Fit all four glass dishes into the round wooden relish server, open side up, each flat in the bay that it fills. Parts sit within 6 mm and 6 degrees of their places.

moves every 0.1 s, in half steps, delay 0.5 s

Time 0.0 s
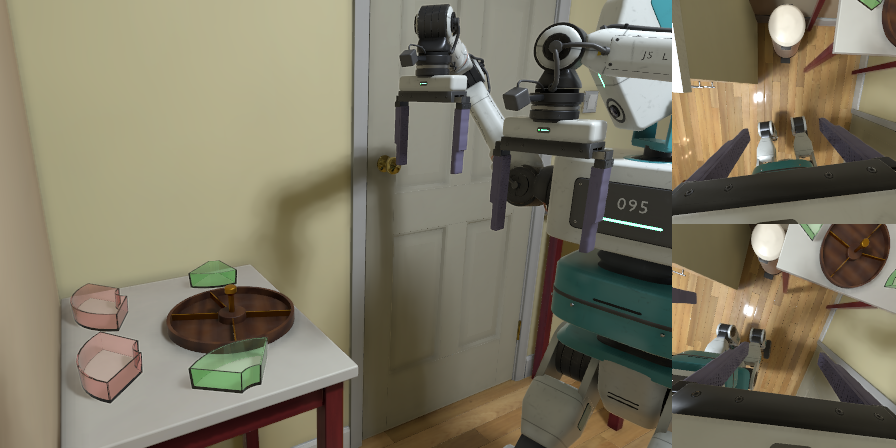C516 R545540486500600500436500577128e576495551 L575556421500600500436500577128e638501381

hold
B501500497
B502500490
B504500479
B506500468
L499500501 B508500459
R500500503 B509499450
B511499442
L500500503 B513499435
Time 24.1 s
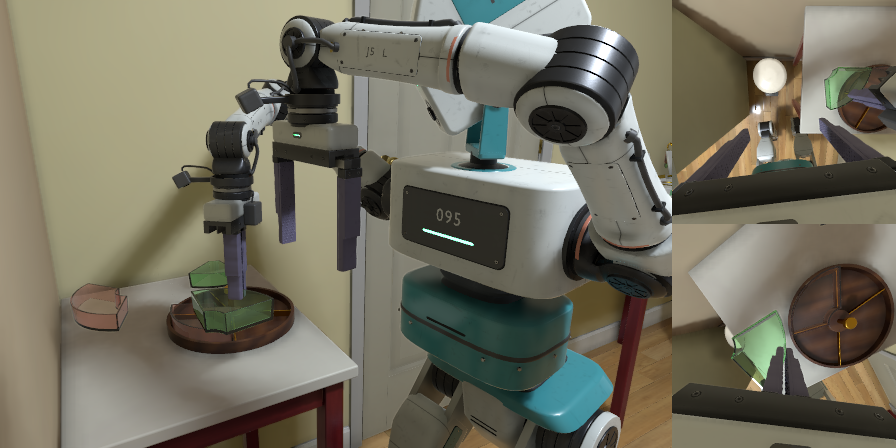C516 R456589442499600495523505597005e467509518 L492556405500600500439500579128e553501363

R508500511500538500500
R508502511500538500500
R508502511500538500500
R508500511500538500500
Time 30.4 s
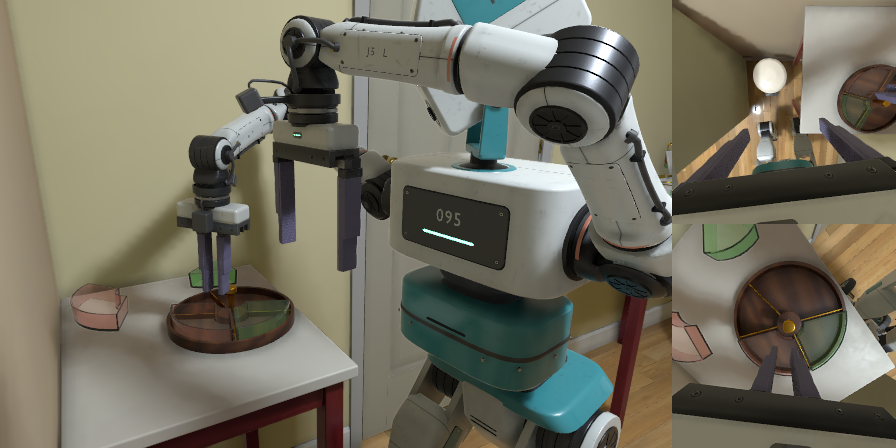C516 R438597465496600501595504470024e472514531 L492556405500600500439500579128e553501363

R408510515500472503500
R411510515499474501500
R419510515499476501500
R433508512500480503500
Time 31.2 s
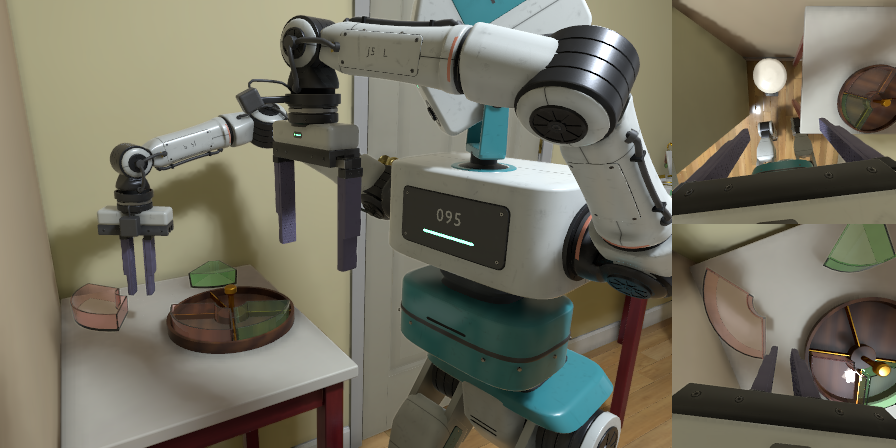C516 R398602473496600499600504509024e461521520 L492556405500600500439500579128e553501363

R497500500500500500500
hold
hold
hold
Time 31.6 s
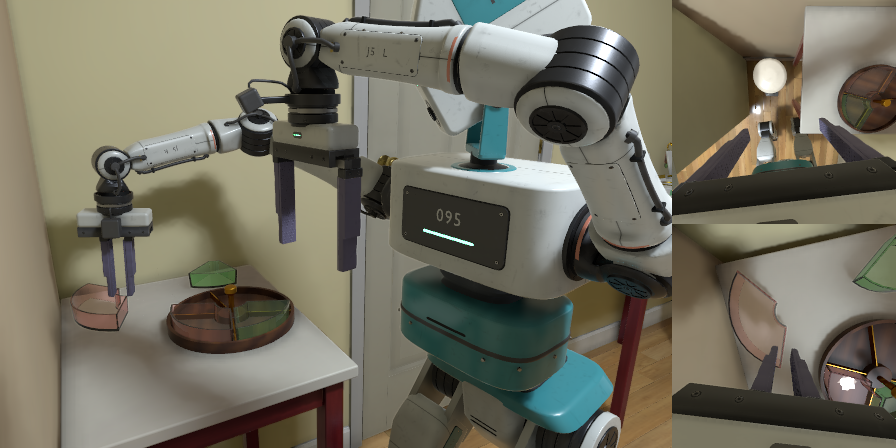C516 R389603475495600499598505519024e457524513 L492556405500600500439500579128e553501363

R500514500
R500528500
R501536501
R501536501
R500528500
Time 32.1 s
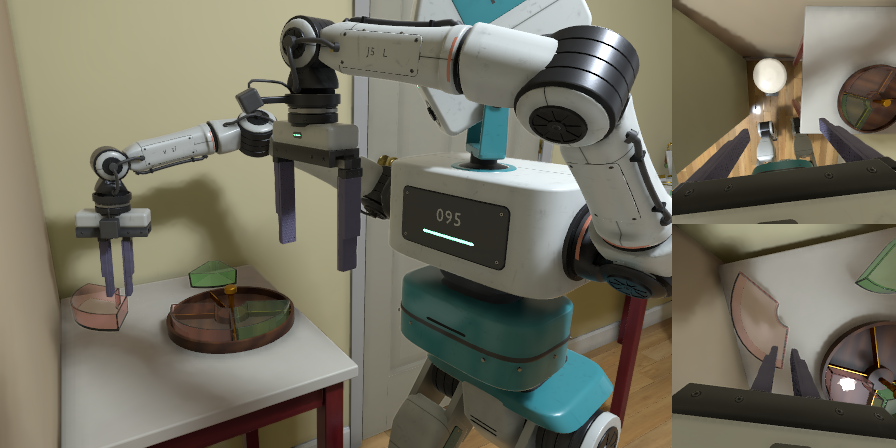C516 R388603475495600499598505519024e456525513 L492556405500600500439500579128e553501363

R500518500
R500508500
hold
R500500500
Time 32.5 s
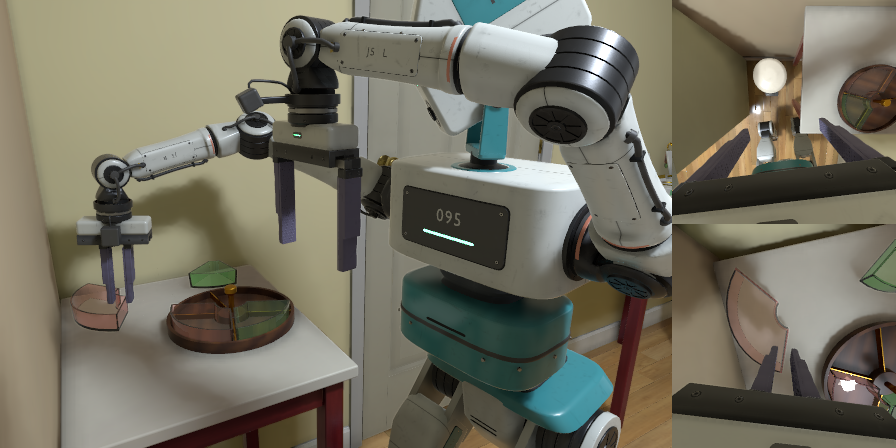C516 R388608475495600499598505519024e456526513 L492556405500600500439500579128e553501363

R500500500500500500476
hold
hold
hold
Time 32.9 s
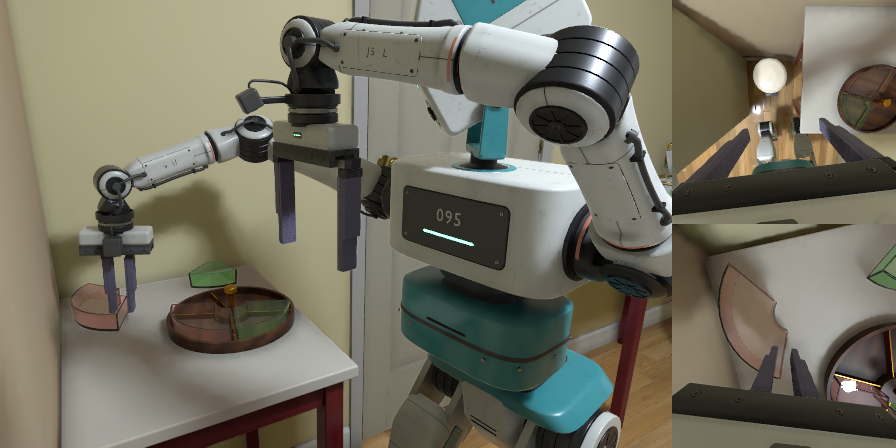C516 R388612475495600499598505519024e455528513 L492556405500600500439500579128e553501363

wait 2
R500492500500502500500
R503478500500504500500
R507454501500512500500
R513432504501522501500e515474516
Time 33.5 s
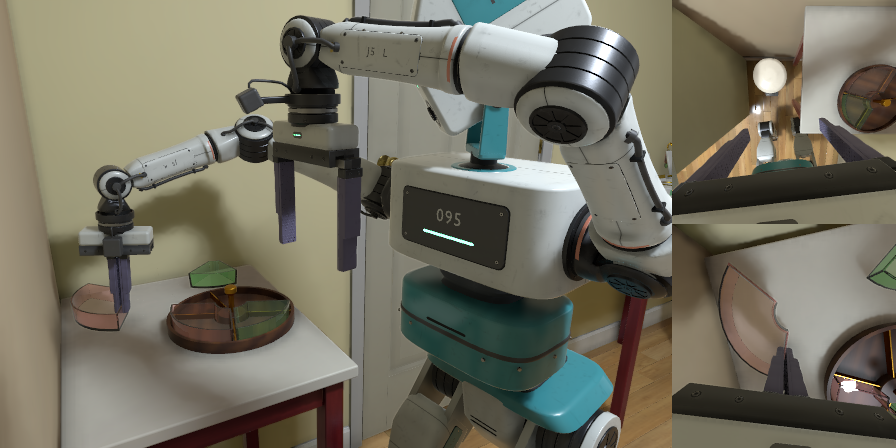C516 R388612475495600499598505519003e455528513 L492556405500600500439500579128e553501363

R517418506501530501500
R520418509500534500500
R523434509500536500500
R523458509500538500500
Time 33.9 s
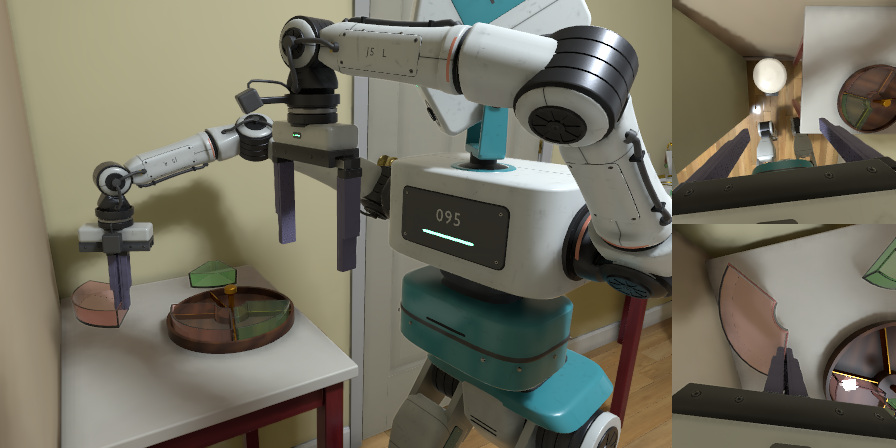C516 R389609476496600499599505516003e455527513 L492556405500600500439500579128e553501363

R523480509501538501500
R521492510501538501500
R523498509500538500500
R523500509500536500500
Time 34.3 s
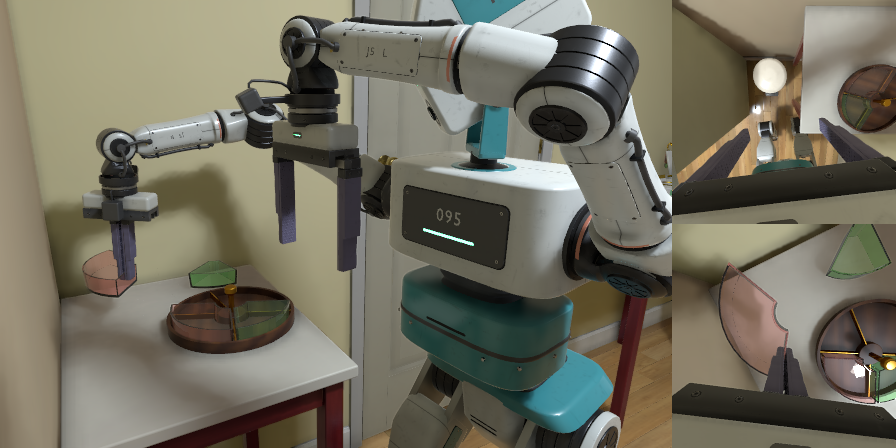C516 R393593477495600500600505493003e459521516 L492556405500600500439500579128e553501363

R523500509500536500500
R523500509500538500500
R521500507500538500500
R521498507503536500500
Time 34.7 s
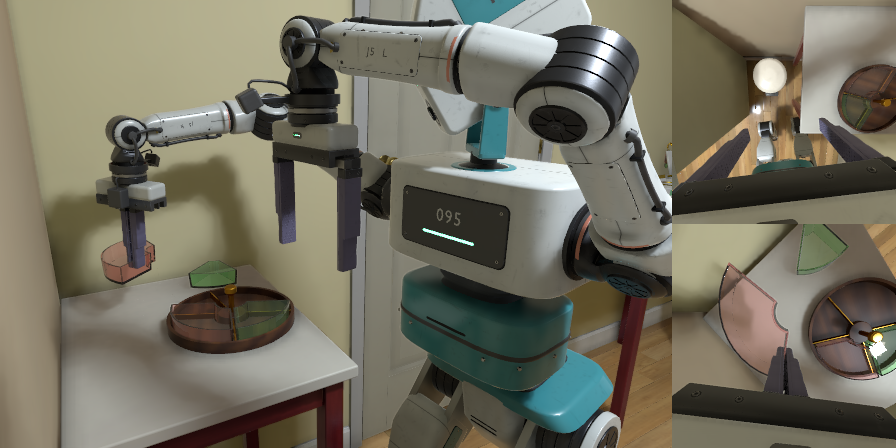C516 R398589479495600502593505465003e463517519 L492556405500600500439500579128e553501363

R523498509503536500500
R523500509501538501500
R523500509500538500500e511500517
R523500509501538499500
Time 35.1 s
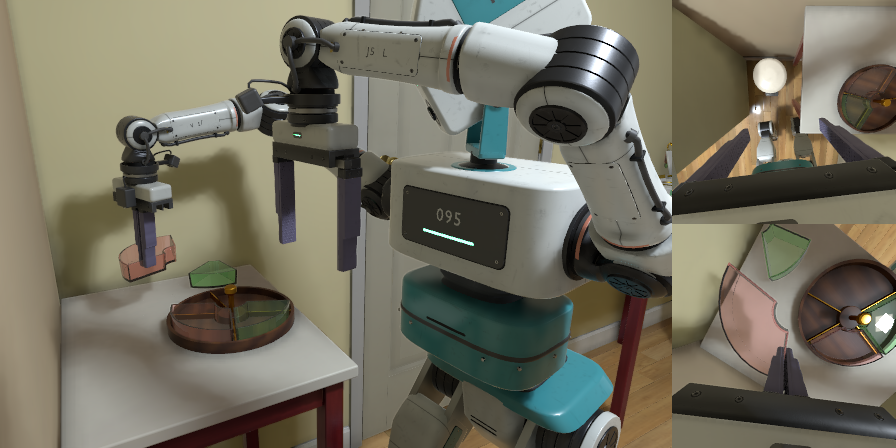C516 R403589481496600502580505440003e465515523 L492556405500600500439500579128e553501363

R523500509501538499500
R524500507501536501500
R523500509501536501500
R523500509501538499500
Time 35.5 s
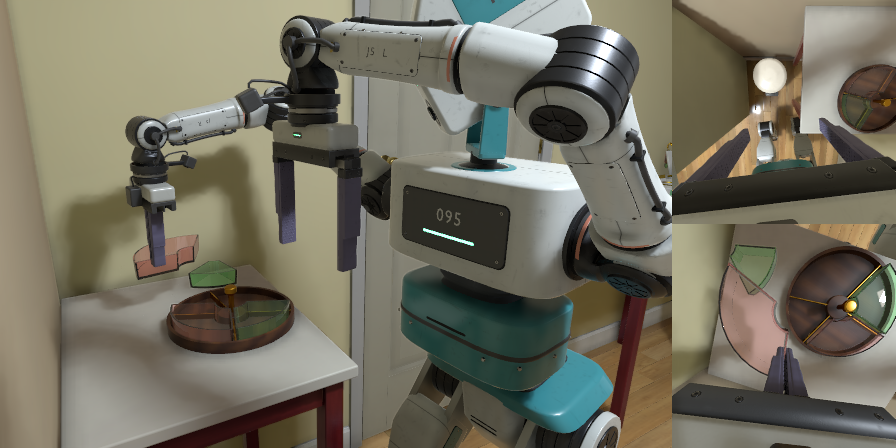C516 R407589482496600504560505420003e468513525 L492556405500600500439500579128e553501363

R523500509501538499500
R523500509501536499500
R525500509500536500500
R525500509500538500500
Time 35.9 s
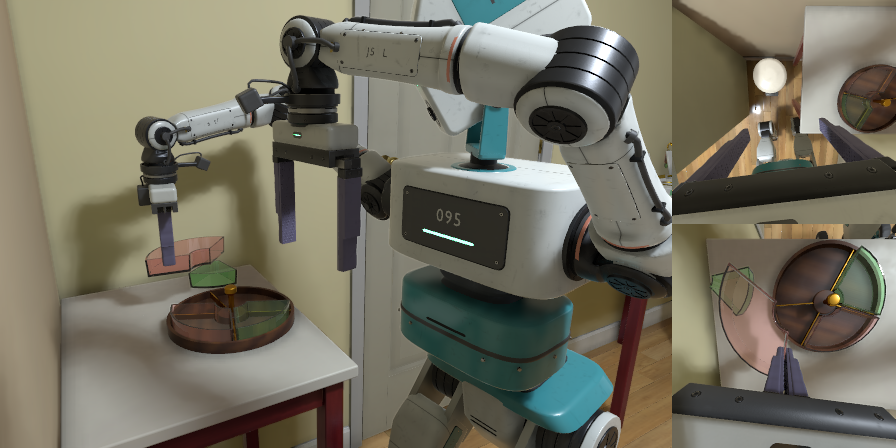C516 R413590484498600505535505406003e471512528 L492556405500600500439500579128e553501363

R523500509501538499500
R523500509501538499500
R523500509503538500500
R523500509503536500500
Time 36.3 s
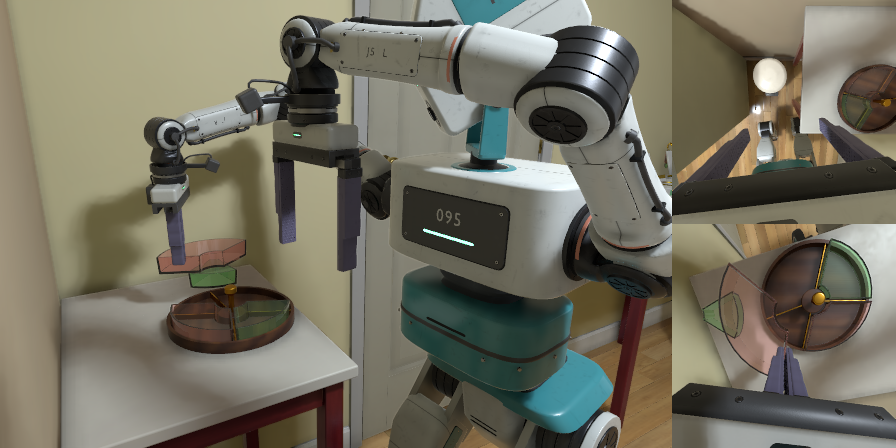C516 R417590486500600505507505400003e473511530 L492556405500600500439500579128e553501363

R524500507501536499500
R524500507501538499500
R523500509500538500500
R523500509500536500500
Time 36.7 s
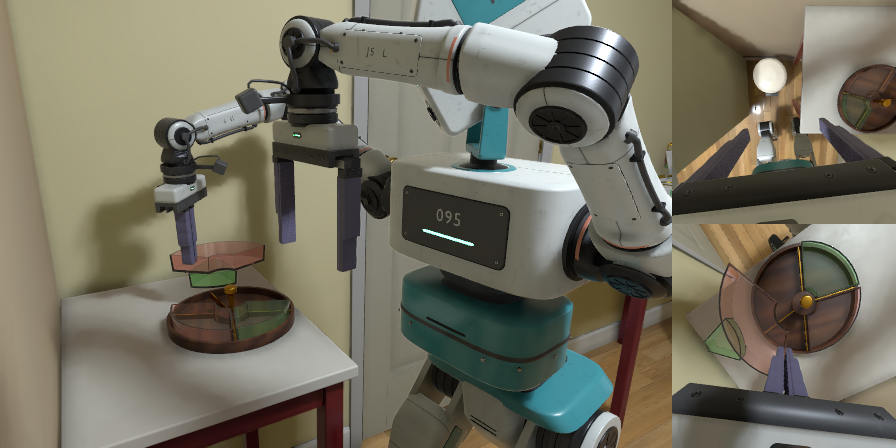C516 R422590488501600505478505403003e477509533 L492556405500600500439500579128e553501363

R524500507501536499500
R524500507501538499500
R521498507501536499500
R520498506500532497500
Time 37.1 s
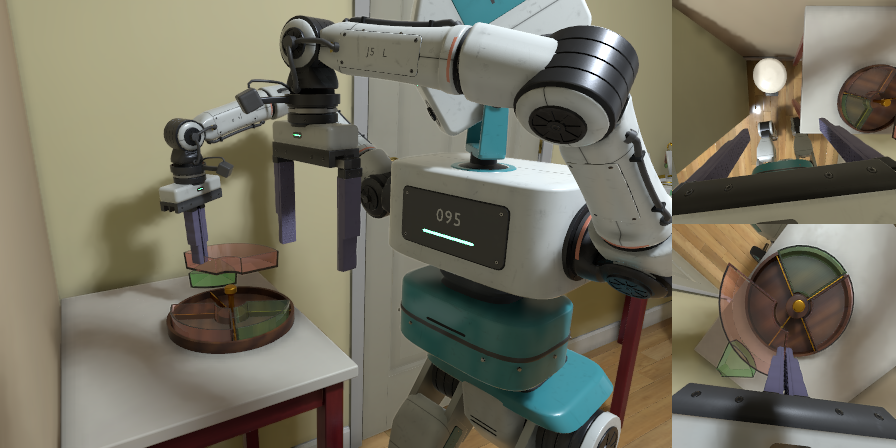C516 R427591489502600505451506413003e480506534 L492556405500600500439500579128e553501363

R516500504499524499500
R510500504500516500500
R506498503
R503500500501502499500
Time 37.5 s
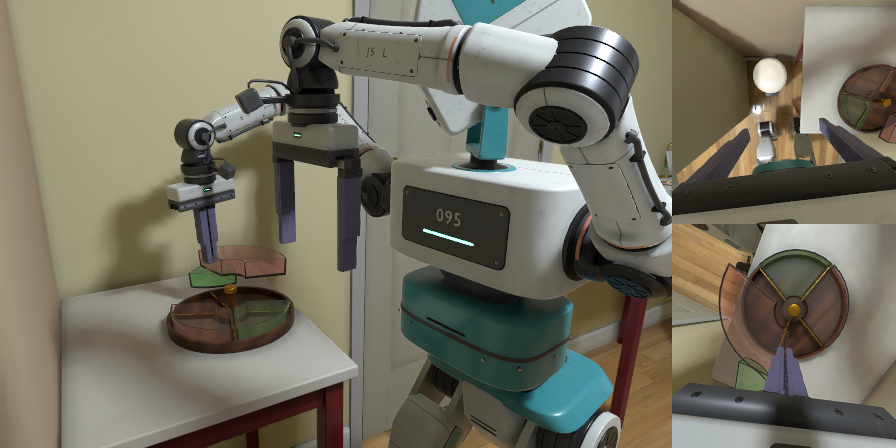C516 R432591491503600504429505430003e485504535 L492556405500600500439500579128e553501363

R500500500
hold
hold
hold
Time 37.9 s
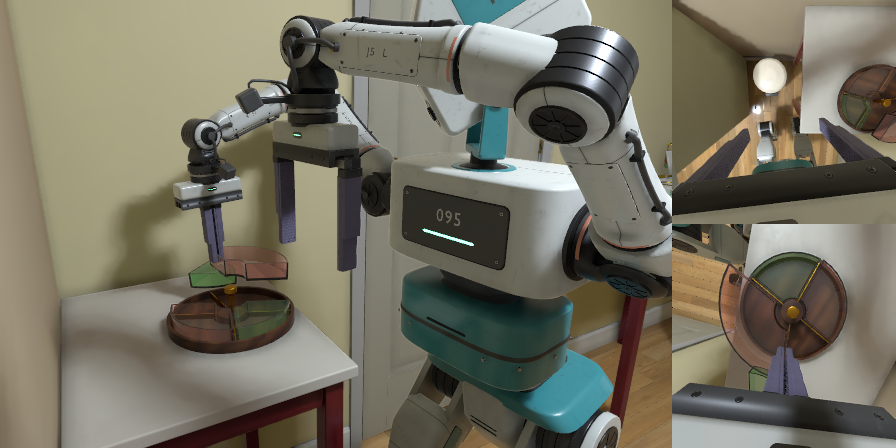C516 R435591492504600503418505443003e488502536 L492556405500600500439500579128e553501363

R500512500499500499500
R500526500
R500542500
R501552499
R501556499
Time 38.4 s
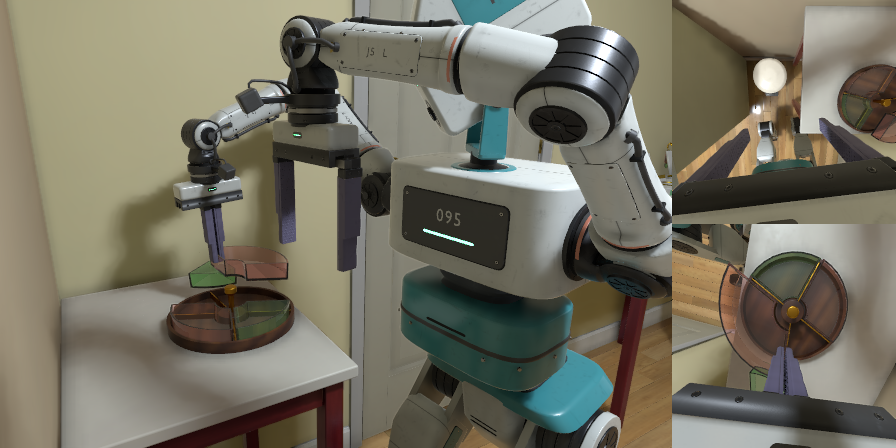C516 R435591492504600504418506443003e488501535 L492556405500600500439500579128e553501363

R500552500e479522504
R500542500
R500532500
R500520500
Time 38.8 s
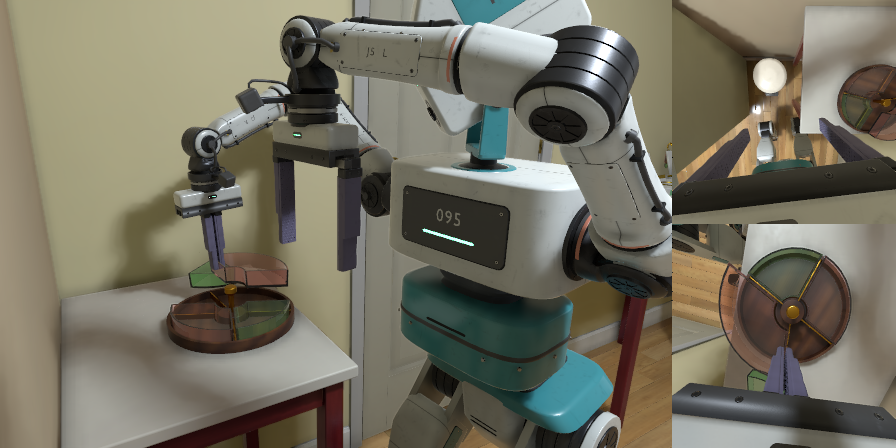C516 R435596492505600503418505443003e486503536 L492556405500600500439500579128e553501363

R500512500
hold
hold
R503502500500500500521
